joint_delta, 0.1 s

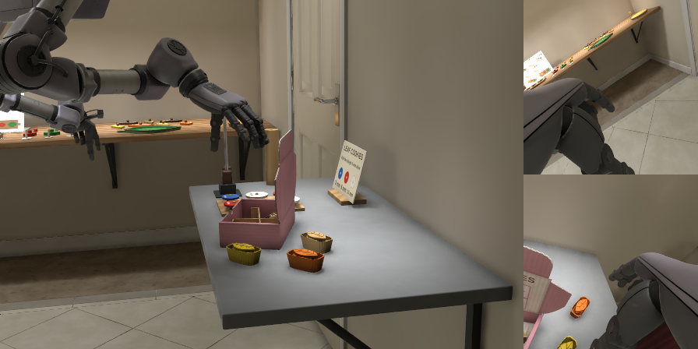R joints -51 14 138 -37 -75 88, 193 -409 1036, 15 -12 -98, 36 -92 17, 96, tips 15 -12 123, 26 105 124, 5 106 125, -16 106 122, -40 102 103. L joints -32 29 98 -25 -48 93, 302 510 892, 18 6 -98, -54 -83 -15, 55, tips 15 1 125, 25 -94 126, 5 -44 74, -11 -40 66, -27 -38 59. Torso joints 623. Base. Camera -587 -1407 1247, 63 75 -21, 76 -65 -3

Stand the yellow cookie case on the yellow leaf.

R500498500500501499500t500500500i500500500r500500500 L500501500500499500499t500500500i500500500m500500500r500500500l500500500 B500499500
